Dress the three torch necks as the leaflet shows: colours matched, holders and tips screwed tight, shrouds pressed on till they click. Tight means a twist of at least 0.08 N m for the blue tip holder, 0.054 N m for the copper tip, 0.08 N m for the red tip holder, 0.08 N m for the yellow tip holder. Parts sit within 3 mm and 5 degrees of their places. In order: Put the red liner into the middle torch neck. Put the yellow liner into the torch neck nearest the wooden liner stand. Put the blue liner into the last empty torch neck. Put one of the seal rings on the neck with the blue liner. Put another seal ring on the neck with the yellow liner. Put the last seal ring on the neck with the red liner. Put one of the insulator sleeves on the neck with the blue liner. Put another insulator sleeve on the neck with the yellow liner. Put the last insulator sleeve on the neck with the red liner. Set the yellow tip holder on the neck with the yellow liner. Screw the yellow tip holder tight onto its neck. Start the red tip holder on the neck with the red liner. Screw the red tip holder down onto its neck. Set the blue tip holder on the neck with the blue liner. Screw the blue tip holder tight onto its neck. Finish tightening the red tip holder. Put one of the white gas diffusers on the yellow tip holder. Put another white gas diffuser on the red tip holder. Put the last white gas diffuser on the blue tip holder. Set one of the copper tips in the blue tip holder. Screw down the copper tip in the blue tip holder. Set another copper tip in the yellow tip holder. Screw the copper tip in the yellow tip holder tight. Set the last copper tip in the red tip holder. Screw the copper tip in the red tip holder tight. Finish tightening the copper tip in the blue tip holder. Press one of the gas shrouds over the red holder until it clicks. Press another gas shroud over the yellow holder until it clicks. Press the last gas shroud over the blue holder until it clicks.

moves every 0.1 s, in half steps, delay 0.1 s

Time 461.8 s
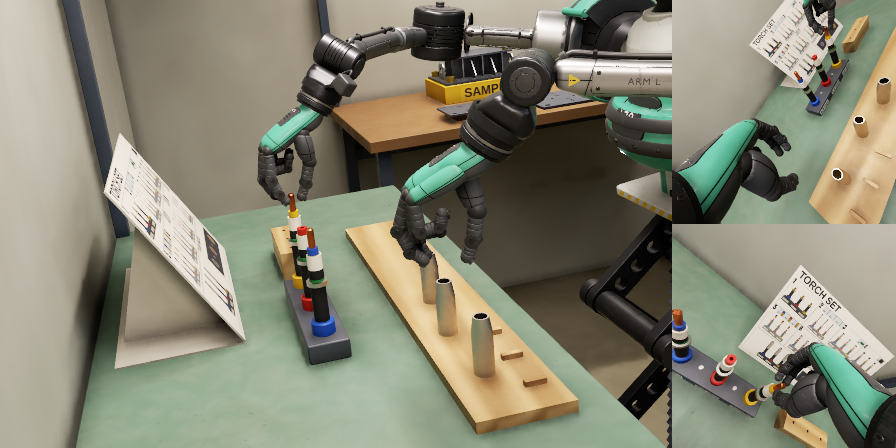C519 R471590548500600500405500469012t515534624i524560625m506561626r490540566l479539560e541545627 L520586462500600500595500470034t515478624i524429625m506429625r490460566l479461559e623546431

R497500503498398499500
R497500501498398499500
R498500499498404499500t500504500i500495500m500494500
R498500499498414499500
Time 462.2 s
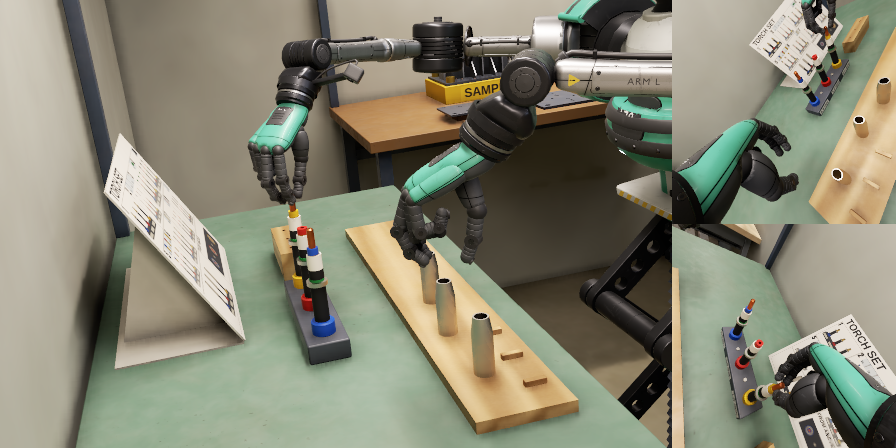C519 R470589549500600501450501413012t515534624i524560625m506561626r490540566l479539560e540552628 L520586462500600500595500470034t515478624i524429625m506429625r490460566l479461559e623546431

R498500499498424499500t500504500i500494500m500494499
R501500498498442499500t500504500i500494500m500494499
R501500498500470500500t500502499i500498499m500498499
Rt500508497i499497498m500497498r500500499l500501498
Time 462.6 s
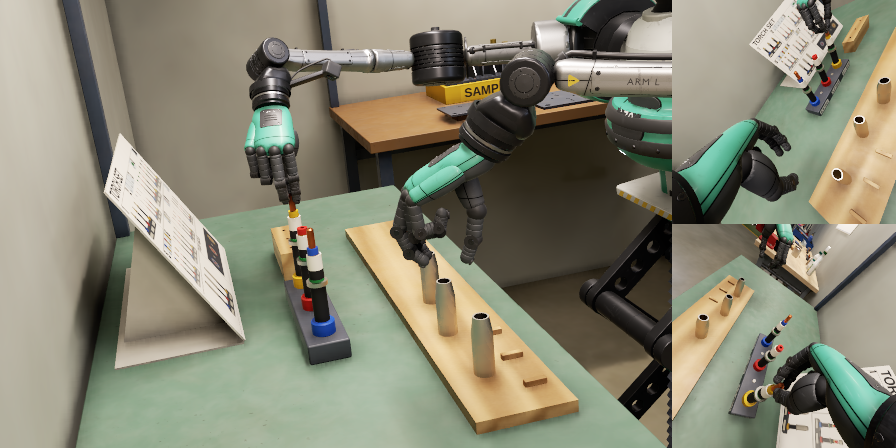C519 R470589549501600500502500400003t515536625i524555626m506554625r490540566l479539560e538553612 L520586462500600500595500470034t515478624i524429625m506429625r490460566l479461559e623546431

Rt501513495i498496497m500496497r500500497l500500497
Rt500510497i499497499m500497499l501500497
Ri499496499m500497499r500500497l501500497
R500498500500506500500r500500497
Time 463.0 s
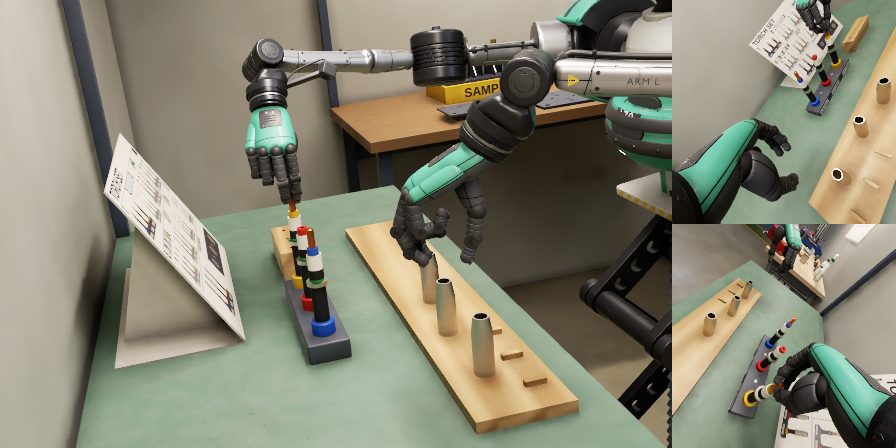C519 R470590549501600500506500400001t516538624i523554625m506554625r490540563l479539557e538553609 L520586462500600500595500470034t515478624i524429625m506429625r490460566l479461559e623546431

R500500500500530500500l500500498
R502500501500558500500r500500497l500500498e504502591
R502500501499574502500
R502500501499584502500t501510497m499496498r500501497l500501498
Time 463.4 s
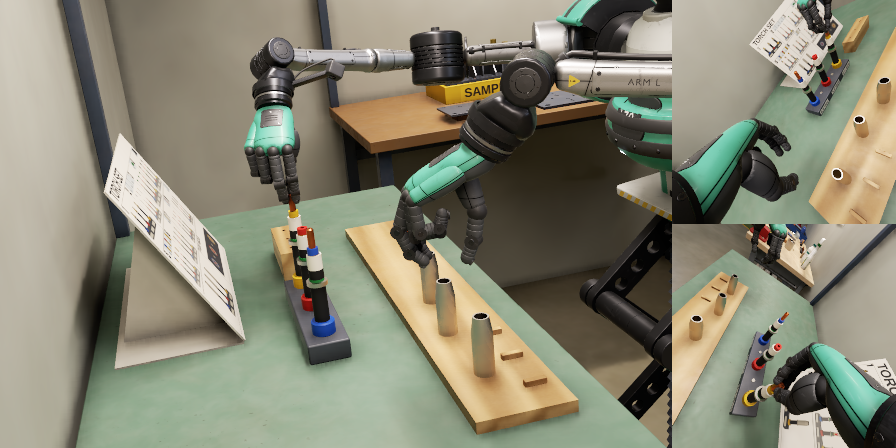C519 R470589549500600501485501401001t515537624i524554625m507554625r490540560l479539555e538554619 L520586462500600500595500470034t515478624i524429625m506429625r490460566l479461559e623546431

R502500501500592500500t502511496i499496498m499494497l500501498
R502502501500596500500t503512496i499495498
R501502498500596500500i499494498m500493497r499501498l500501499e507458505
R501500498500600500500t504511496l500501499
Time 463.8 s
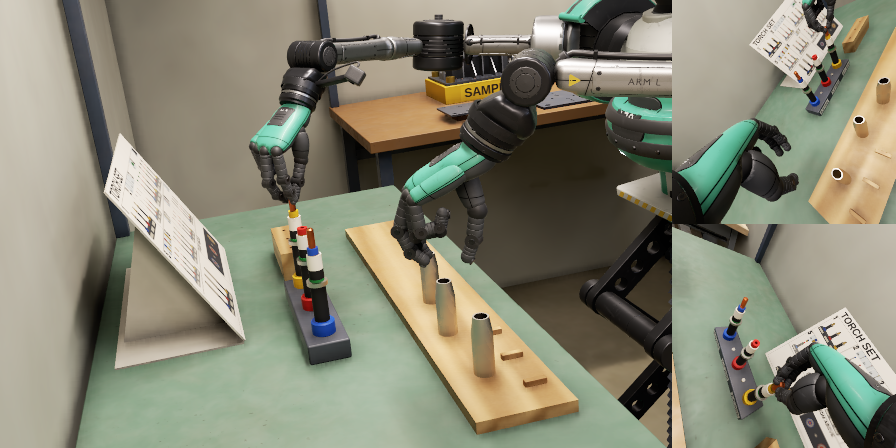C519 R471590549500600501429500429000t513540623i524553625m506554625r490541558l479540552e541549631 L520586462500600500595500470034t515478624i524429625m506429625r490460566l479461559e623546431

R501502498500606500500t504512496m500493497
R498502499500594500500t504510497i498497499m500494497r500501500
R498500499500558500500t505503499i499503500m500499498r500500502l501499503
Rt505494501i501510501m500505499r500499505
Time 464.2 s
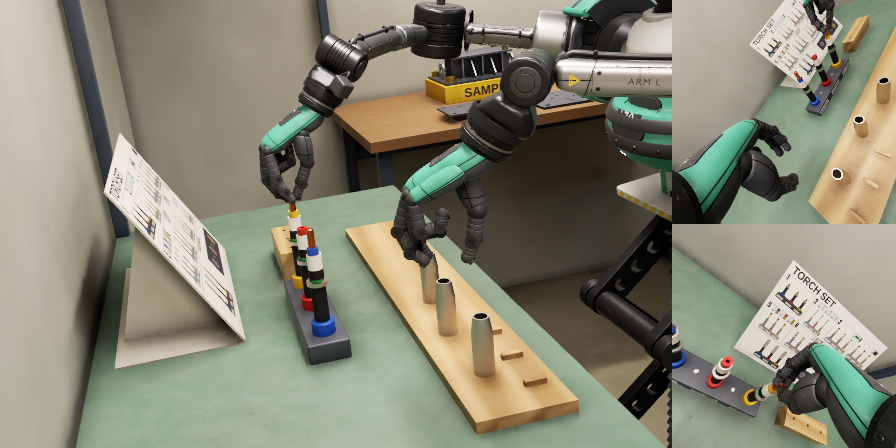C519 R471590549499600500400499492000t510540623i524550624m506555626r490542556l478541551e540542624 L520586462500600500595500470034t515478624i524429625m506429625r490460566l479461559e623546431

R499500502500502500500t505490501i500511501m500508500r500499508l500499505
R499500504501476498500t503490501i500513501m500508500r500499507
R499500502501436498500t501494501m500505501e505508538
R501500503501408498500i500503500m500501500r500500502l500500502
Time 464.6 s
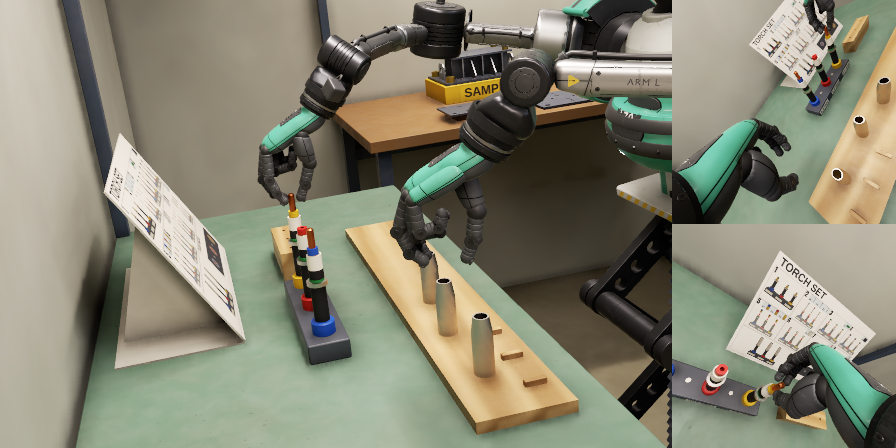C519 R470590549499600500400499495015t515532624i524561625m506562625r490540564l478540556e540542623 L520586462500600500595500470034t515478624i524429625m506429625r490460566l479461559e623546431

R501498503498398499500t500501500
R499498502501412503500t500501500i500499500
R498498499512444513500l501500501
R502500494521470523500
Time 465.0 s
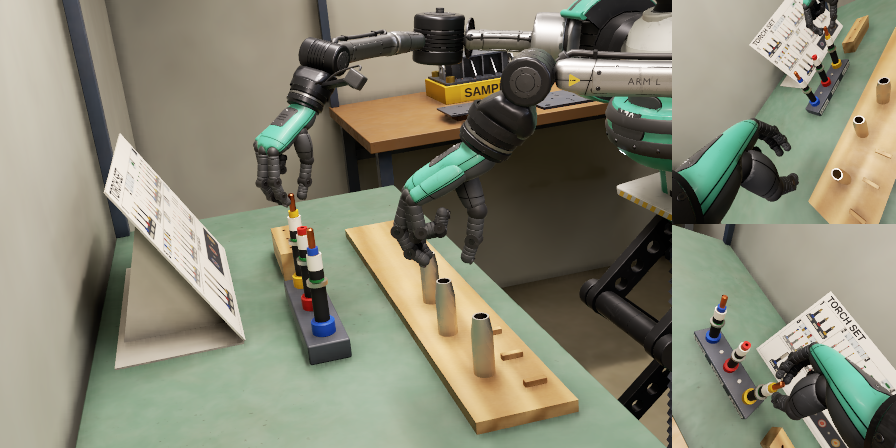C519 R470590549499600502424500435019t515530624i524564625m506564625r490540566l478540558e541548631 L520586462500600500595500470034t515478624i524429625m506429625r490460566l479461559e623546431

R507500492524482526500e501482496
R507500494524486528500l500499501e503480499
R506500496521486529500e504480501
R505504498521486529500
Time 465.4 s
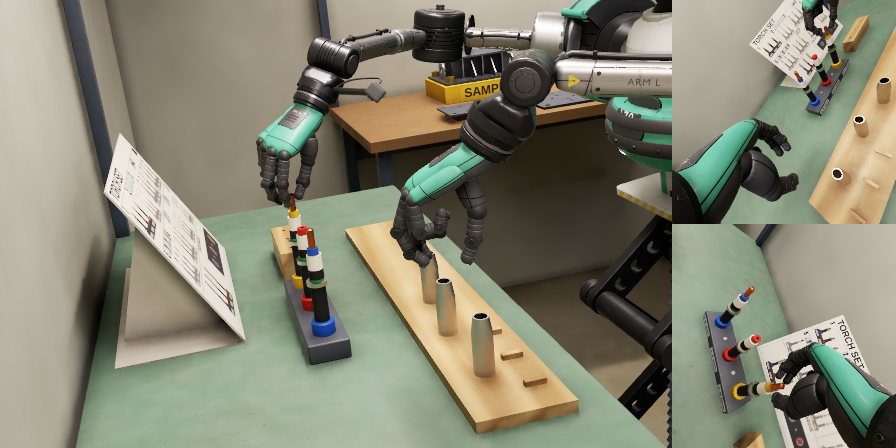C519 R470590549480597516436500423018t515530625i523564625m506564625r490540566l479539559e541545630 L520586462500600500595500470034t515478624i524429625m506429625r490460566l479461559e623546431

R505500498521486529500
R507504498521486529500
R507502498520486531500
R506504500518486530500
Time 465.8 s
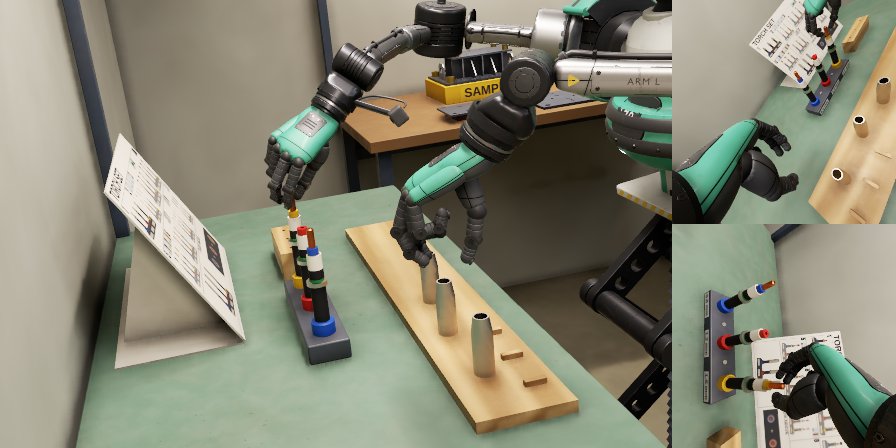C519 R471590549458586527445499417018t515530625i523564625m506564625r490540566l478539559e542543631 L520586462500600500595500470034t515478624i524429625m506429625r490460566l479461559e623546431

R504504500515488527500
R502502501513490522500
R502502501508494514500
R502502501504498506500
